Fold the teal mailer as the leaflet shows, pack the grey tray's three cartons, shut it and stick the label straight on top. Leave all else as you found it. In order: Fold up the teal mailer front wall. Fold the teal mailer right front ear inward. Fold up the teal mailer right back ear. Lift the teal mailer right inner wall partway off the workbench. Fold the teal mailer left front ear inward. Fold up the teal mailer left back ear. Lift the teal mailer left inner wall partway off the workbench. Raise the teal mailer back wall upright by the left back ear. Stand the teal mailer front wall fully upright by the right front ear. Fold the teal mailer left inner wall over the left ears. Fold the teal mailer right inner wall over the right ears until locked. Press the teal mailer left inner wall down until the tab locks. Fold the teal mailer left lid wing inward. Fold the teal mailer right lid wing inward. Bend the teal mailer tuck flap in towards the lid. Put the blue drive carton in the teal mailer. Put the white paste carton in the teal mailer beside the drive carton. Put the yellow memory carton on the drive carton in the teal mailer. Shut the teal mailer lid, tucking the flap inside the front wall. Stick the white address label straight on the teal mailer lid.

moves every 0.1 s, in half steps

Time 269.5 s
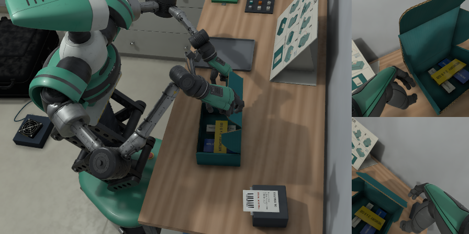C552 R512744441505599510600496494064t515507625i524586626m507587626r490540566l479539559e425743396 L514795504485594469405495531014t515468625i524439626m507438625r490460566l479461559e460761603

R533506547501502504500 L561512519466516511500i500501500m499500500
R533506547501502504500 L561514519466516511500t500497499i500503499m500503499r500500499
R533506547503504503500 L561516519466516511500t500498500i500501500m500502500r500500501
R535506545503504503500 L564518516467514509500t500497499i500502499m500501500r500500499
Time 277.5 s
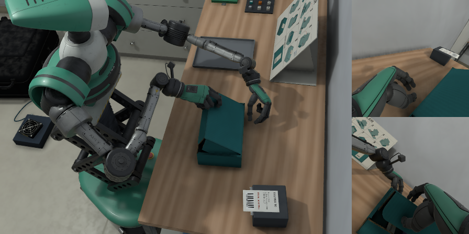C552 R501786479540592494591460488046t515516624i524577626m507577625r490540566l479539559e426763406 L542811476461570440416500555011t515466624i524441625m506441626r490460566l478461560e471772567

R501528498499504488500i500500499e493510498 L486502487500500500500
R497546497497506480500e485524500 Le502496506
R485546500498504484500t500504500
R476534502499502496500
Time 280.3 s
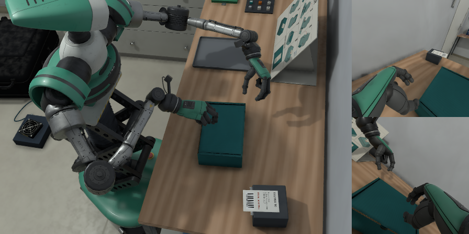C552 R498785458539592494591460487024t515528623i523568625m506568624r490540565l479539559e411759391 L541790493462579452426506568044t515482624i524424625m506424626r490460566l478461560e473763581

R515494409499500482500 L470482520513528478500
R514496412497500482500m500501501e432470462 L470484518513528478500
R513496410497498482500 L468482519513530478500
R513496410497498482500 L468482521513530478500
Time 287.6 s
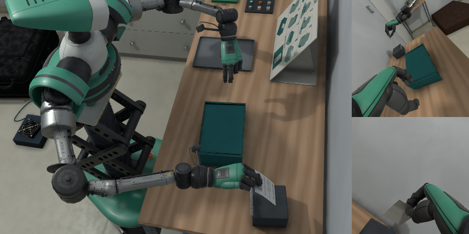C552 R532770389576565492564424494000t514541623i522550625m505551625r490543556l478542551e396746382 L519779510500600500495500600044t515483624i524424625m506424626r490460566l478461560e469753597

hold
hold
R490496542
R481492584499502498500 L500500500
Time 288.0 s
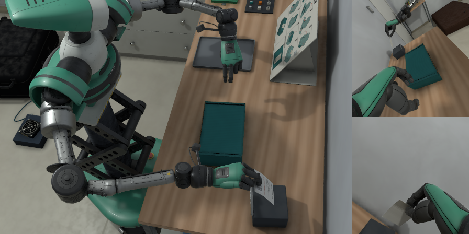C552 R531769391576565492564424494000t514541623i522550625m505551625r490543556l478542551e396745382 L519779510500600500495500600044t515483624i524424625m506424626r490460566l478461560e469753597

R474492606
R472492607499502498500e509498502
R474492604500502500500
R474492604500502500500
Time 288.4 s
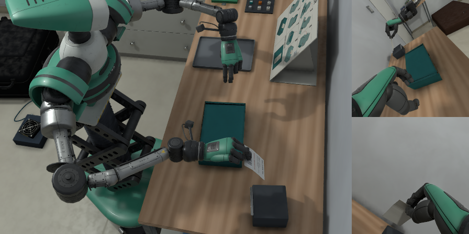C552 R526767410577563491563423493000t514541623i522550625m505551625r490543556l478542551e397745382 L519779510500600500495500600044t515483624i524424625m506424626r490460566l478461560e469753597

R474494604500502500500
R474492604499504498500t502513495i499490496m500493496 L502500499
R476490604t501504499i500497499m500497499e542514518
R476492604499502498500t500499500i499501500m500501500e550514524
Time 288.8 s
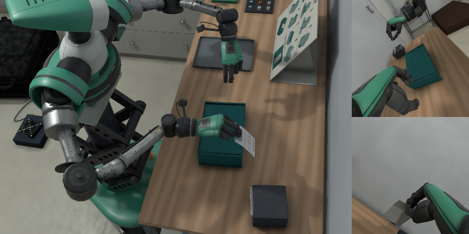C552 R521765434577563489562422492000t515540623i523551626m505551625r490543556l478542551e404748385 L520779510500600500495500600044t515483624i524424625m506424626r490460566l478461560e469753596

R476492604499502498500t500499500i499501500m500501500e553518529
R474492604t500498500i500502500m500502500e557524537
R474492604500502500500t500498500i500503500m500503500e563522543
R476494597500502500500t500494500i499507500m500507500r500499501l500499501e562522548
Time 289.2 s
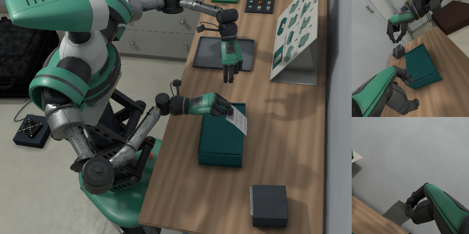C552 R515764456577562488561422491000t514538624i522553626m505553625r490543556l478542551e416752392 L520780510500600500495500600044t515483624i524424625m506424626r490460566l478461560e469753596

R485494562499502498500t500488500i500512500m500511500r500499502l501498505e540514533
R494498524t501486500i501510500m501509500r500498506l500499503
Rt501488500r500499504l501498505
Rt501492500i501502500r500499506l500500503
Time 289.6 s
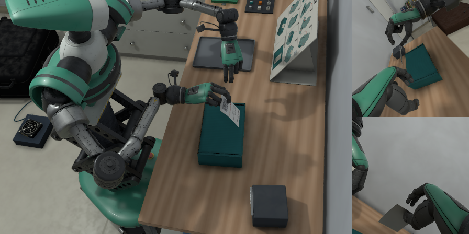C552 R514763464578561487561421490025t515524624i523564626m506564625r490541561l478540555e421754396 L520779510500600500495500600044t515483624i524424625m506424626r490460566l478461560e469753596

Rr500499505
Rt500499501r500499503l500500502
Rt500501501r500500502 L501500502
Rt500503501r500500501 L501498502
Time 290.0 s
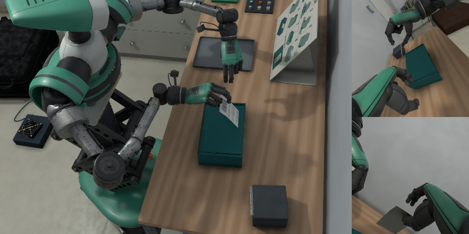C552 R514763464578561487561421490028t515521624i523564626m506564625r490540565l478540558e421754396 L520779510500600500495500600044t515483624i524424625m506424626r490460566l478461560e469753597

Rt500504500l501500501
Rt500504500
Rt500503500l500499501
Rt500503500l500499501
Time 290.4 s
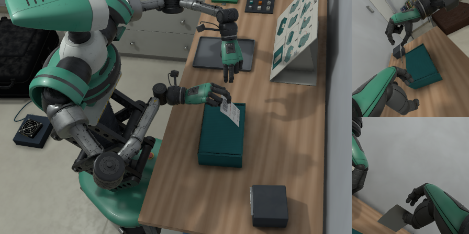C552 R514763464578561487561421490025t515525625i523564626m506564625r490540566l479540559e421754396 L520779510500600500495500600044t515483624i524424625m506424626r490460566l478461560e469753597

hold
hold
Rt499501500
R496508499499500498500
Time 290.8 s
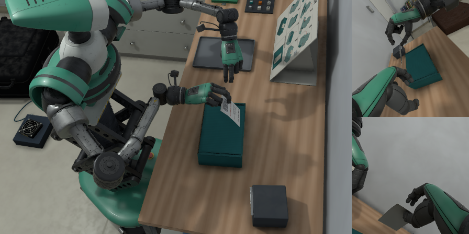C552 R514763464578561487561421490022t515527625i523564626m506564625r490540566l479539560e421754396 L520779510500600500495500600044t515483624i524424625m506424626r490460566l478461560e469753597

R479540497496502485500
R462572496492504471500
R456584497491504467500e473552509
R462578498492504471500e482542511
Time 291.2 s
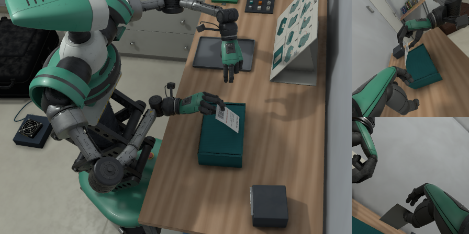C552 R508775463586548483547412493022t515527625i523564626m506564625r490540566l479539560e416762397 L520779510500600500495500600044t515483624i524424625m506424626r490460566l478461560e469753597

R477560500495502483500
R488546501t500499499
R486536502499500498500
R480536503 L500502492
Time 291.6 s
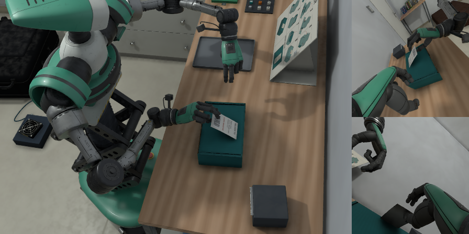C552 R504784463589541481540409494022t515527624i523564626m506564625r490540566l479539560e414767398 L520779510500600500495500600044t515483624i524424625m506424626r490460566l478461560e469753597

R484528502 L501508458
R490520503 L504516420500502500500
R496516499t501500501 L507518401
R496514499 L507520399500502500500
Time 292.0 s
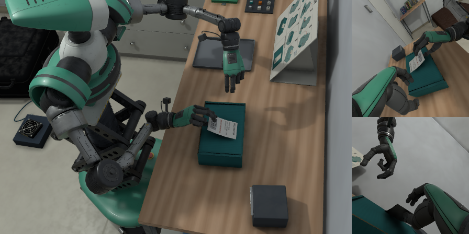C552 R501790463590540481540408494023t515526624i523564626m506564625r490540566l479539560e413770399 L520782497500600500496500600044t515483624i524424625m506424626r490460566l478461560e474755586

R496514499 L505518401500502500500
R496512501 L505518401
R496512501e505500503 L505518401499502498500
R496510501 L507518401498502499500e515494417
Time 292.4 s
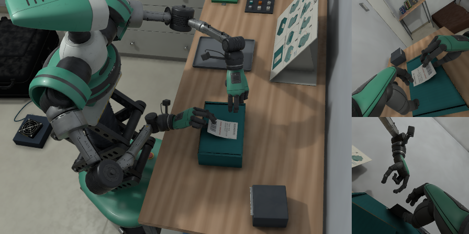C552 R501793463590540481540409495023t515527625i523564626m506564625r490540566l479539560e413771400 L521786476500600500498500600044t515483624i524424625m506424626r490460566l478461560e479757569

R498510501 L505520401
R498510501 L506516412499502498500
Rt499500500 L502512446
hold
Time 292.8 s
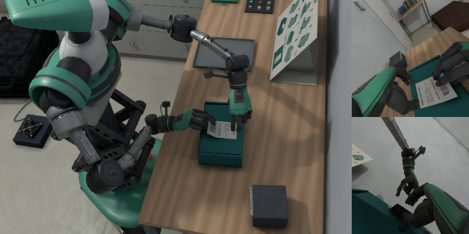C552 R500795463590540481540409494023t516527625i523564626m506564625r490540566l479539560e413771400 L522789459500600501500499600044t515483624i524424625m506424626r490460566l478461560e480755553

L502500499
hold
hold
R499500498
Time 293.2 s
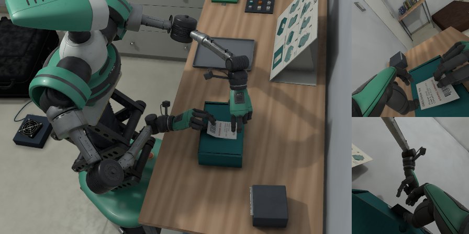C552 R500795464590540481540409495023t515527625i523564626m506564625r490540566l479539560e413771400 L522789459500600500499500600044t515483624i524424625m506424626r490460566l478461560e480755553

hold
Rt500500499
R499500498
hold
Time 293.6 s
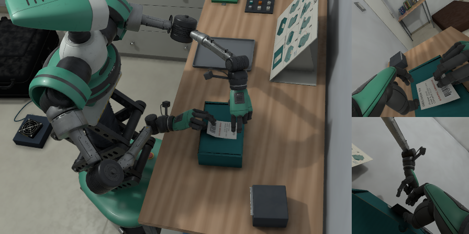C552 R500795463590540481540409495022t515527624i523564626m506564625r490540566l479539560e413771400 L522789459501600500499500600044t515483624i524424625m506424626r490460566l478461560e480755553

Rt499499500
hold
hold
L494516502
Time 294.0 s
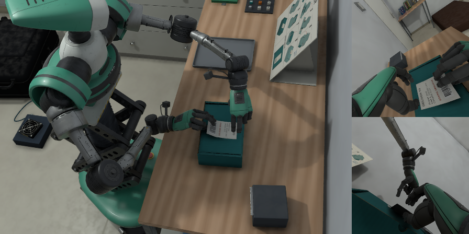C552 R500795463590540481540409494023t516526624i523564626m506564625r490540566l479539560e413771400 L522789459501600500499500600044t515483624i524424625m506424626r490460566l478461560e480755553

Rt498500501 L486542504
L483556505
L488548503
L494536502
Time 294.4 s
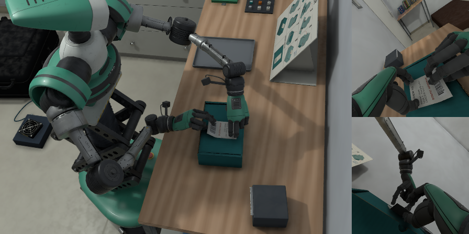C552 R500795463590540481540409494023t515526625i523564626m506564625r490540566l479539560e413771400 L520799460500600500499500600044t515483624i524424625m506424626r490460566l478461560e478760555

L498528501500498500500
L498524501
hold
R502502499
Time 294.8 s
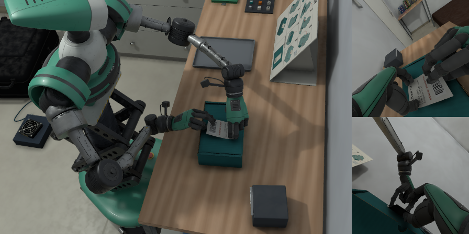C552 R500795463590540481540408495023t515526625i523564626m506564625r490540566l479539560e413771400 L520800459501600499498501600045t515484624i524424625m506424625r490460566l478461560e478761555

Rt499500499 Lt500498501
hold
hold
hold
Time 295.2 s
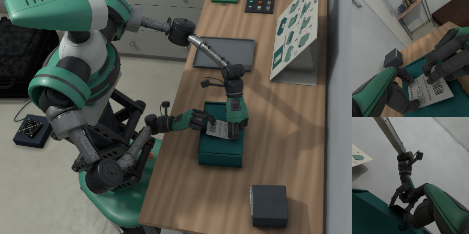C552 R500795463590540481540408495023t514526624i523564626m506564625r490540566l479539560e413771400 L520800459501600500498500600044t515484625i524424625m506424625r490460566l478461560e478761555

Rt499500500 Lt500497500m501498501
R498500499
R492500500
R488502501t500501500 Lt500497500
R486500502 Lm500498502
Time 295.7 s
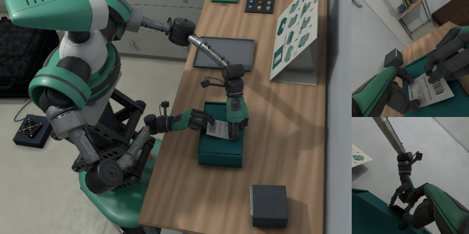C552 R499795464590540481540408495024t514526624i523564626m506564625r490540566l479539560e412771400 L520800459501600500498500600044t515483625i524424625m507424625r490460566l478461560e478761555

R488500501t501502500
R488502501t501503500
R482502503 Lt500496500
R472500503
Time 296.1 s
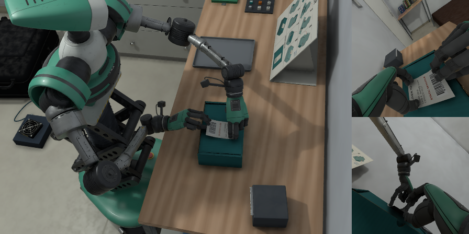C552 R495795464590540481540408495021t515528624i523564626m506564625r490540566l479539560e411772399 L520800459501600500498500600044t515483625i524424625m506424625r490460566l478461560e478761555

R458500505
R452500506e486504493 Lm500497502
R468500504
Lt500496499
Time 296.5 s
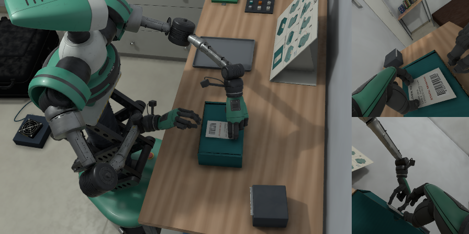C552 R487795466590540481540409495020t515529624i523564626m506564625r490540566l479539560e408773398 L520800459501600500498500600044t515483625i524424625m506424625r490460566l478461560e478761555

hold
Lt501495499
Lm501496502
hold
R504502499
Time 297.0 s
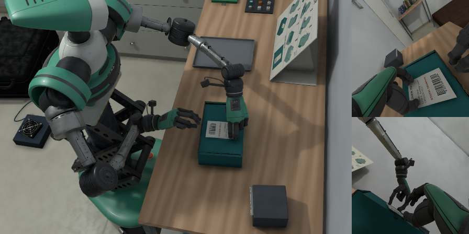C552 R486795466590540481540408495020t515529624i523564626m506564625r490540566l479539560e408773398 L520800459502600499499501600043t515482624i524424625m506424625r490460566l478461560e478761555

R506502498 Lt500496500
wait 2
Lm500495502
Lt500497501
R501496489501500502500t500494500i500506500m500506500 L496510501
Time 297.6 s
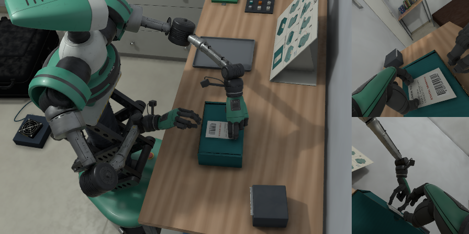C552 R487795466590540481540408495020t515529624i523565626m506565625r490540566l479539560e408773398 L520800460501600499498501600042t515481624i524424625m506424625r490460566l478461560e478761555

R503486472502496508500t500489500i500511500m500512500 L492490502
R504478460503494510500t500484500i500516500m500516500 L478478504t500499500
R501474456501494512500t500482500i500517500m500517500 L462474506t500502500m500498500
R498474459501494510500t500484500i500516500m500515500 L456488507t500503500m500503499e499500527
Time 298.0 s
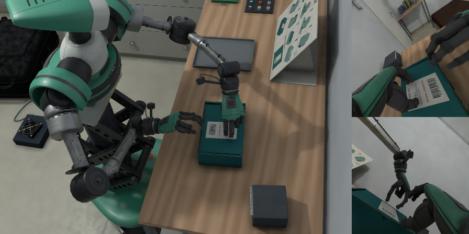C552 R487791458587547485547412495058t515511625i523583626m506583625r490540566l479539560e403766392 L514796460501600500498500600043t515480625i524424625m506420627r490460566l478461560e478761558

R499474459501494510500 L469510506
R501476456501494512500m500505500 L482526503m500503499
R501476456501494512500 L492532502m500502499
R501474456501494510500e460450473 L496524501
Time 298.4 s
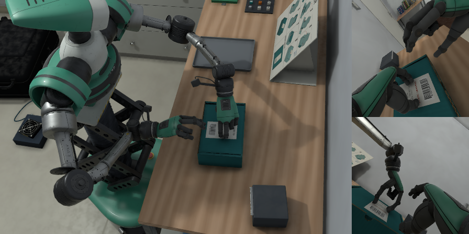C552 R487787450584553489553415497072t515503624i523591626m506590625r490540566l479539560e394757384 L511800461501600500498500600043t515482625i524424625m506424625r490460566l478461560e477763561

R501474458501494510500e458450476
R501476458501494512500e456452481 Lt500500499
R503476458503494512500 L500514500
R503476456503496512500 L496502501t501501500
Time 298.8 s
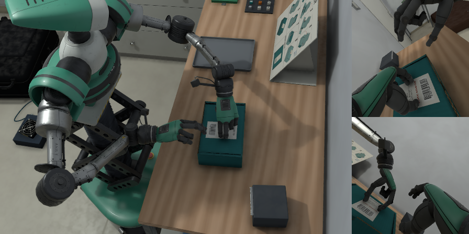C552 R487781441580560493560420498073t515503624i523591626m506591625r490540566l479539560e385747380 L511800461501600500498500600044t514483624i524424625m506424624r490460566l478461560e477763561

R503474456501494510500 L490480503
R501474456501494510500 L478470504
R501474458501494510500 L460474506
R499474459501494512500 L456494507
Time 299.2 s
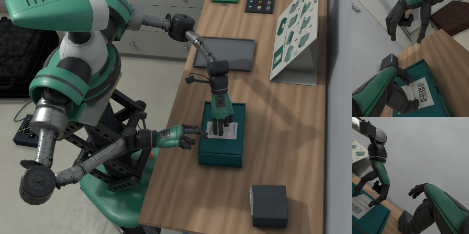C552 R487776432575566497566425501073t515503624i523591626m506591625r490540566l479539560e375739379 L505796462501600500498500600044t515483624i524424625m506424625r490460566l478461560e477762564

R499474459501494512500 L467514507
R501474458501494510500 L482526503
R503476458501494510500 L492530502
R503476456501494512500 L496524501
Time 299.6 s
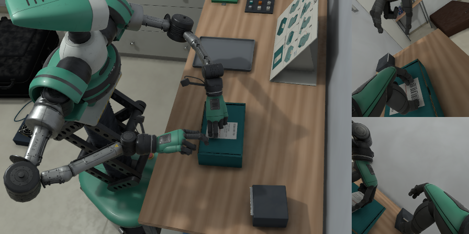C552 R487771423569572500572431503073t515503624i523591626m506591625r490540566l479539560e366734379 L502800463501600500498500600044t515483624i524424625m506424625r490460566l478461560e476765566

R501476456501494512500
R501474458503494510500 Lt500499500
R503474458503496510500
R502480467502496508500
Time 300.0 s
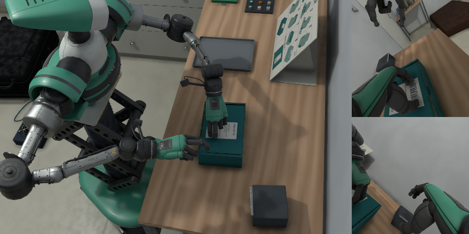C552 R487766415563577504577437505073t515503624i523591626m506591625r490540566l479539560e360732381 L502800463501600500498500600044t515483624i524424625m506424625r490460566l478461560e475765566

R502490483 Lm500499501
R501498496
Lt501499500
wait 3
R500500500
